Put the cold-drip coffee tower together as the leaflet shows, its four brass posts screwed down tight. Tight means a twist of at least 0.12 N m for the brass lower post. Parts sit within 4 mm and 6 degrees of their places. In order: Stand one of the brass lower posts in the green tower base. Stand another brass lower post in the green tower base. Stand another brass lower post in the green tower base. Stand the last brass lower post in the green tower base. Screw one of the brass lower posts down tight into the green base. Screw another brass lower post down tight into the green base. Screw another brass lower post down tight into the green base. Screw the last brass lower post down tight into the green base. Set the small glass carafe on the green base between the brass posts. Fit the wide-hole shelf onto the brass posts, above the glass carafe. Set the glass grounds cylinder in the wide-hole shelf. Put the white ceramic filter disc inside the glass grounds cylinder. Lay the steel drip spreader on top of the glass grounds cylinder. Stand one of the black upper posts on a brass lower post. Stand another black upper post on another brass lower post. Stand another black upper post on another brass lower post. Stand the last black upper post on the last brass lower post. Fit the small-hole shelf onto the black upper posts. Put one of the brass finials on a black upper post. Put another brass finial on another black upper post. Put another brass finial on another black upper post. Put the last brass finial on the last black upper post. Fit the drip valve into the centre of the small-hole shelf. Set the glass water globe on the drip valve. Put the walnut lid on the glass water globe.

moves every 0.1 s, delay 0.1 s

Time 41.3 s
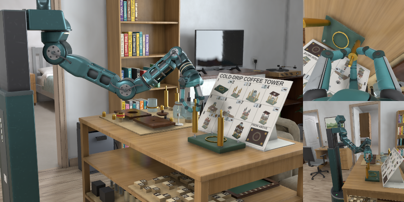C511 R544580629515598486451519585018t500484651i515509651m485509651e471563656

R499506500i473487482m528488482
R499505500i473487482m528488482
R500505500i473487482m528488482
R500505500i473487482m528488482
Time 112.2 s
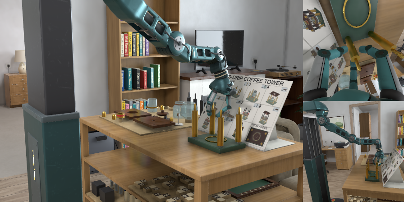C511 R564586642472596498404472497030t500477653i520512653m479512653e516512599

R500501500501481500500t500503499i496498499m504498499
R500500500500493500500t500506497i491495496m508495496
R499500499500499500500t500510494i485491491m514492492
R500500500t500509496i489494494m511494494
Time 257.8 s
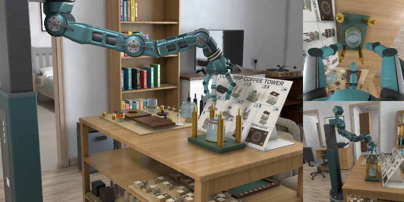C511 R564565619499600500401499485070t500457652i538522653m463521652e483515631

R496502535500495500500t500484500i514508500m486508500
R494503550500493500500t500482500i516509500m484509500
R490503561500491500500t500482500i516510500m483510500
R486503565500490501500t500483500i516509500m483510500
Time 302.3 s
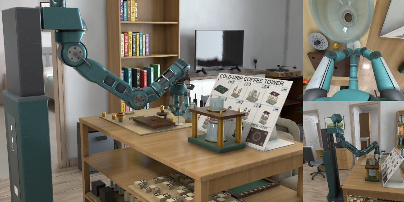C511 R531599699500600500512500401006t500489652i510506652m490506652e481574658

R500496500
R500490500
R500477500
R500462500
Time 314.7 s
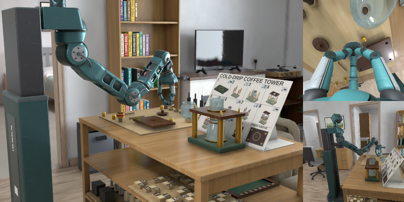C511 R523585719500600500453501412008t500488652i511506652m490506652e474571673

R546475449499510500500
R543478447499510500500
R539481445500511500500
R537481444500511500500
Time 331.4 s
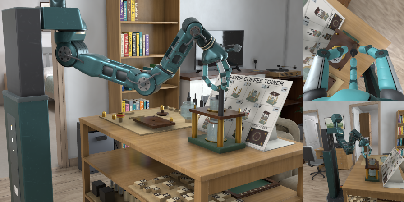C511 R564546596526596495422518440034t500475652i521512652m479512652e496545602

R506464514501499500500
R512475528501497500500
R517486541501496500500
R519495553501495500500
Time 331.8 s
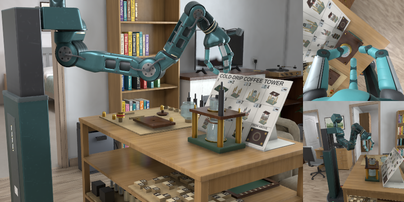C511 R568535607526597497424519438034t500475652i522512652m479512652e500535608

R519500559502495499500
R518502563502495499500
R515503563502495500500
R512502564502495500500
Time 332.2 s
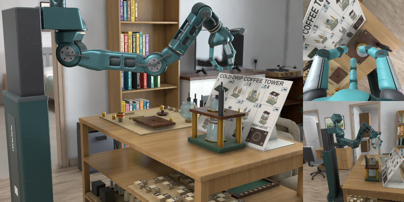C511 R576536632526597502429520433034t500475652i522512652m479512652e503532623

R509502565503495500500
R506502564503495500500
R504503563502495500500
R501503564502495500500
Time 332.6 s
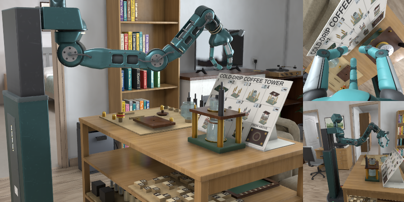C511 R579537655525597506433522429034t500475652i522512652m479512652e504529634

R498502567502495500500
R494502569502495500500
R492503570502495500500
R489504570502495500500
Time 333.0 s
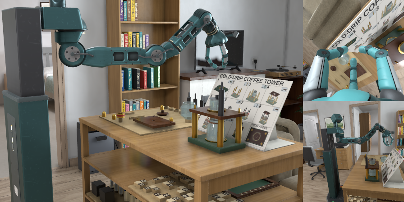C511 R577538687523597511439523424034t500475652i522512652m479512652e501525653

R486508568502495501500
R484519564502495501500
R483530559502495500500
R484543549502496500500
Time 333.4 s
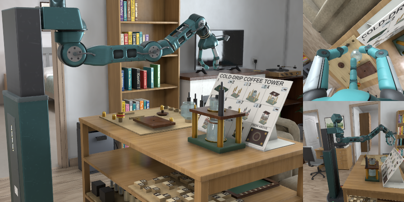C511 R571546714521597515444524421034t500475652i522512652m478512652e496524666

R486549541502497500500
R488552533501498501500
R489549528501498501500
R492538518501498500500
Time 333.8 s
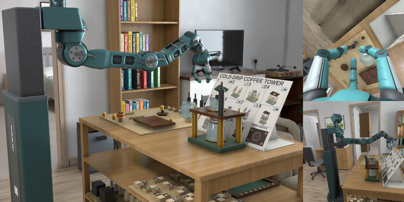C511 R566564728520597516446524419034t500475652i522512652m478512652e492534672

R495525511
R499511504
hold
hold
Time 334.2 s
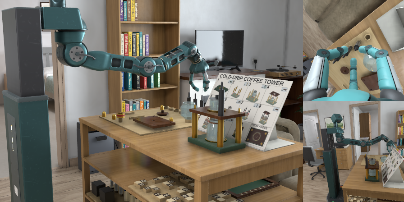C511 R564573732520596517447525419034t500475652i522512652m478512652e490540674

hold
R499500500
hold
hold
hold
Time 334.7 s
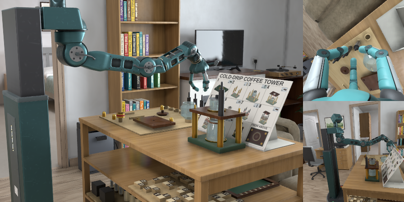C511 R564573732520596518447525419034t500475652i522512652m478512652e490540674

R499509500
R499520500
R499529501499500501500
R500531501
R499531500500500500500
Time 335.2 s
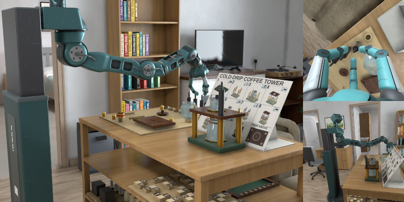C511 R564579732519597517447525419034t500475652i522512652m478512652e489543674

R499528499t500501500i498499500m502499500
R500518499t500507500i493496500m507496500
R501508500t500510500i490494500m510494500
Rt500510501i491495500m509495500
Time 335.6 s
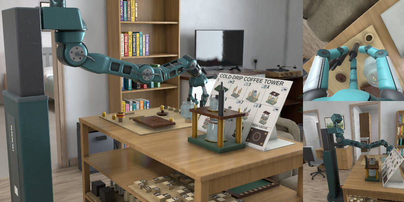C511 R564591732519597517447525419026t500478652i518511652m482511652e488548673

Rt500501500i497498499m503498499
Rt500506496i490494494m510494494
Rt500513492i482490488m518490488
Rt500516491i480488486m520488486
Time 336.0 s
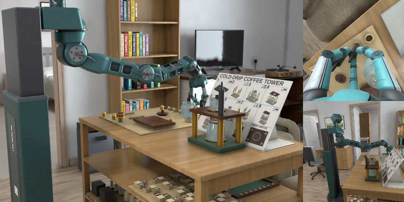C511 R564591732519597517447525419018t500482652i515508652m486508652e488548673

Rt500515492m519489487
Ri481489488
Rt500514493m518489489
R500499500
R500493500
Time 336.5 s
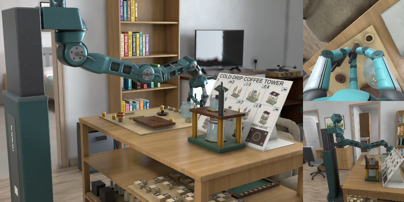C511 R564591732519597517447525419017t500483651i514508652m486508651e488548673

R500484500
R500469500
R501457498
R504444493500501500500
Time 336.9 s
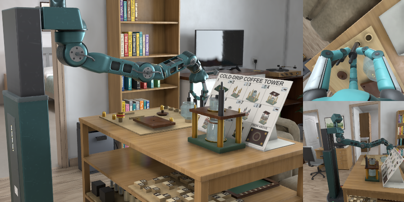C511 R564582732519597517447525419017t500483651i514508652m486508651e488546673

R508438486
R512434479500502501500
R514436474499503501500
R514436471500503500500
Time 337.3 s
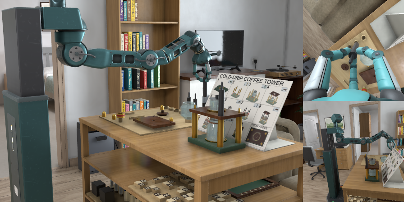C511 R568554724519597516445524420017t500483651i514508652m486508651e493526671

R514437470500503498500
R514438468502503496500
R515442464502504495500
R519454452502505495500
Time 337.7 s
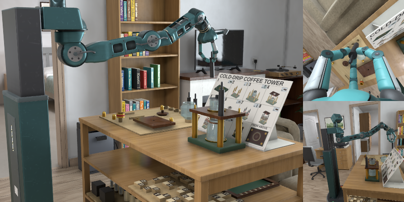C511 R574529711524595517442528423017t500483651i514508652m486508651e496507663

R521468441501506496500
R522486432500507499500
R521498428499507502500
R517508427498507503500
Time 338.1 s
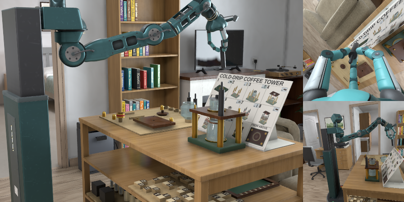C511 R583521684528595515436530429017t500483651i514508652m486508651e500503649

R513513429497507503500
R510519431498507504500
R508521432498507505500
R504523432499506505500
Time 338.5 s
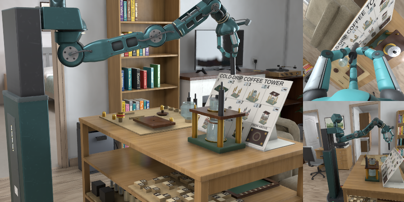C511 R588528655524597510428524435017t500483651i514508652m486508651e502506634

R501522432499506504500
R498522430499507503500i482488488m518489489
R495523430499507503500i482488488m518489489
R493523437500506503500i482488488m518489489
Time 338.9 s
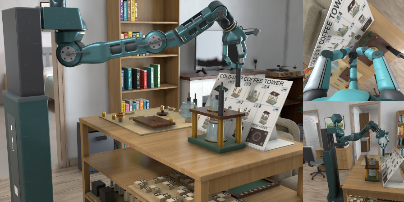C511 R587537626520598507421520442017t500483651i514508652m486508651e503513619

R492521448500505502500i482488488m518489489
R493517465499504501500i482488488m518489489
R496512481i482488488m518489489
R498506493i482488488m518489489
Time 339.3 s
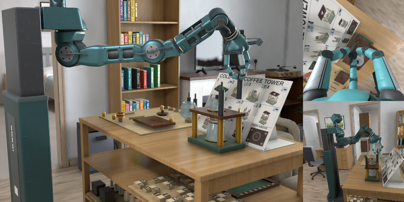C511 R584544609518598506418518446017t500483651i514508652m486508651e502521610

Ri482488488m518489489
Ri482488488m518489489
Ri482488488m518489489
R500500500i482488488m518489489
Ri482488488m518489489
Ri482487488m518489489
Ri482487488m518489489
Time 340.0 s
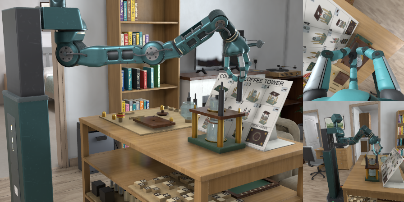C511 R584545609518598505418518446017t500483651i514508652m486508651e502521610

Ri482487488m517489489
Ri482487488m517489489
R500500500i482487488m517489489
R500505500501500498500i482487488m517489489
R500510500501500497500i482487488m517489489
R499514500i482487488m517489489
R499512500i482487488m517489489
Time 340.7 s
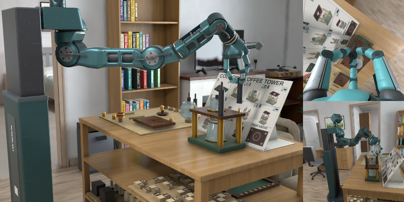C511 R584548609521598506418521447017t500483651i514508652m486508651e501527610

R499510501t500514492i482487488m517489489
R500508501i482487488m517489489
R500506500i482487488m517489489
R500505500t500514493i482487488m517489489
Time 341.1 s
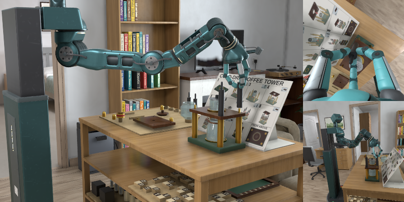C511 R584552609521598506418521447016t500483651i514508652m486508651e501530610

R500505500500500499500i482487488m517489489
R500507500i482487488m517489489
R500511500i482487488m517489489
R500515500i482487488m517489489
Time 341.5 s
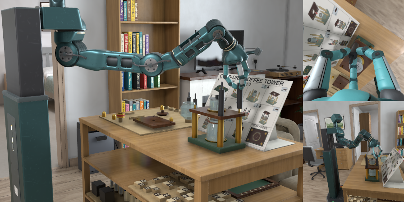C511 R584553609522597506418522447016t500483651i514508651m486508651e501532610

R501516500i483487488m517489489
R501516500i483487489m516489490
R502516500i481489489m518490490
hold
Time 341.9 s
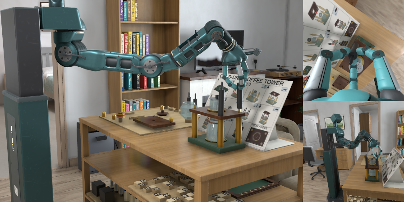C511 R584553609524597506419523446016t500483651i514508650m487508650e501534610

hold
R502509499
R502502499
R502496499
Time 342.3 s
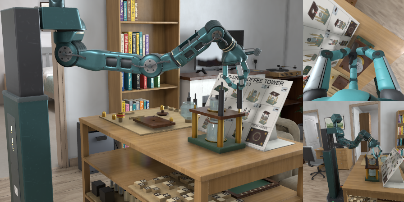C511 R584553609523597506419522446016t500483651i514508651m487508650e501533610

R501489500
R499483500
R498481500m519489488
R499488500
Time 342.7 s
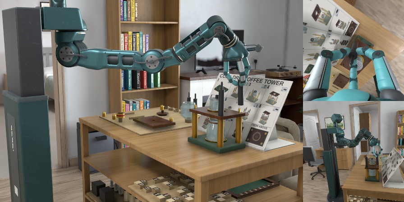C511 R584548609521597506418521447016t500483651i514508651m487508651e501528610

hold
hold
hold
hold
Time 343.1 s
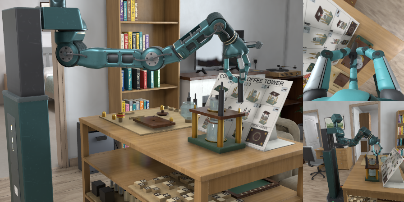C511 R584547609521598506418521447016t500483651i514508651m487508651e501526610

hold
hold
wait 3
R500501501500500502500
R500502501499500503500
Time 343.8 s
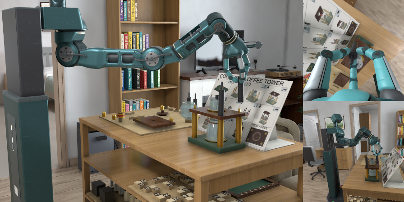C511 R584547609521598506418521447016t500483651i514508651m487508651e501526610

R500504501498500503500
R500506501498500503500
R500507501
R500506500499500501500
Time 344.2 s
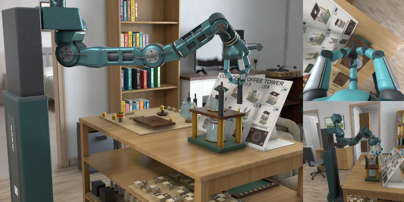C511 R584549609516599504417516446016t500483651i514508651m487508651e502523611

R500505500
R500504500t500513494i480489488
R500505500
R500506500
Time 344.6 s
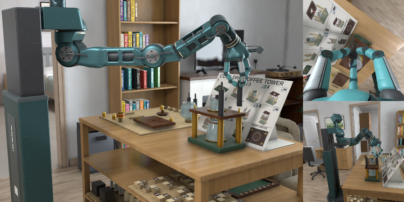C511 R584551609516599504417515446016t500483651i514508651m487508651e502525611

R500506500
R500505500
R500505500
R500506500
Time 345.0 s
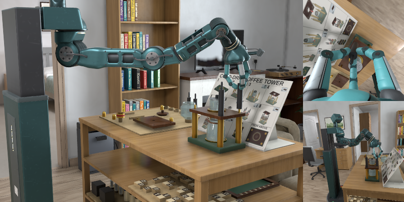C511 R584553609516599504417516446016t500483651i514508651m487508651e502527611

R500508500
R499509500
R499507501
R500504501
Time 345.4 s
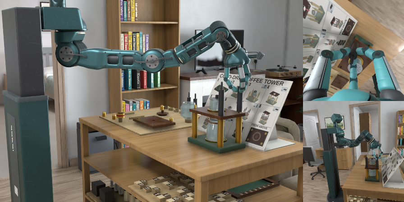C511 R584557609516599504417516446016t500483651i514508651m487508651e501530611

hold
R500501500
hold
hold
Rt500507497i489494495m510495495
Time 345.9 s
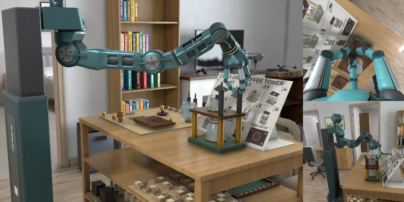C511 R584557609516599504417516446017t500483651i515508651m486508651e502530611

Rt500499500i499500500m501500500
Ri501500500m499500500
Rt500498500i501501500m499501500
Rt500498500i501501500m498501500
Rt500498500i502501500m498501500
Rt500497500i503502500m497502500
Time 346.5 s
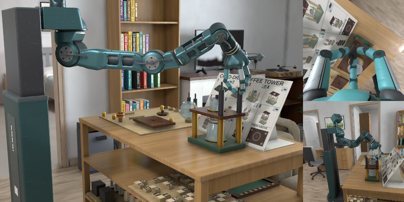C511 R584557609516599504417515446022t500480651i517510652m484509651e501530611

Rt500498500i503502500m496502500
Rt500497500i503502500m496502500
Rt500498501m496502501
Rt500498501i502501501
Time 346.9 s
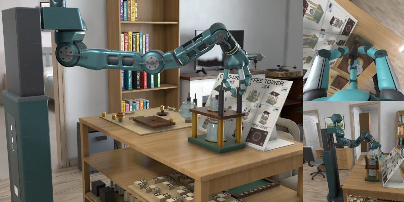C511 R584558609516599504417515446031t500476652i520512652m480512652e502530611

hold
R499496500t500499500
R499490500
R500478500
R500465500
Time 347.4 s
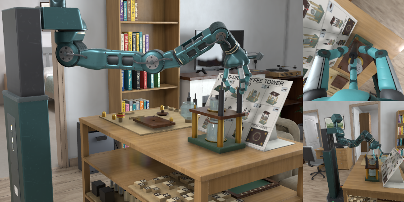C511 R584555609516599504417515446033t500475652i521512653m479512652e502527611

R501457506
R502459515500499498500
R505470531500498498500
R507485547500497498500
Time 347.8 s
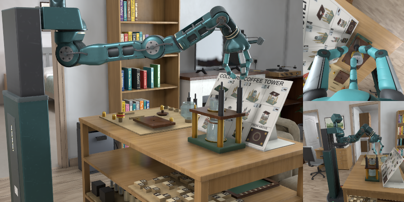C511 R585539613518598504418517445033t500475652i521512653m479512652e502512614

R508496560500496499500
R507502566500495499500
R504502569500495499500
R500503570500495500500
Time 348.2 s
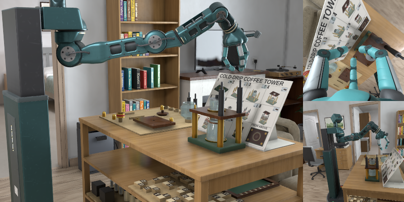C511 R588537638519598505422518441033t500475652i521512653m479512652e503511629

R497503571501495500500
R495503571501495499500
R492504570501495499500
R488504570501495499500
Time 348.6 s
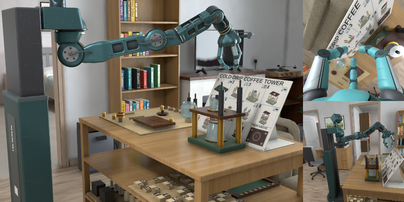C511 R587538667519598507426519435033t500475652i521512653m479512652e502509644

R485502569501495498500
R482503569501495498500
R480506568501495499500
R477512566502495499500
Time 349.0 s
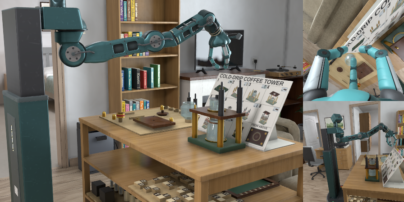C511 R581540692520598509431520431033t500475652i521512653m479512652e499511656

R476520562502495499500
R475532558501495499500
R474539554501495499500
R473544551502496499500
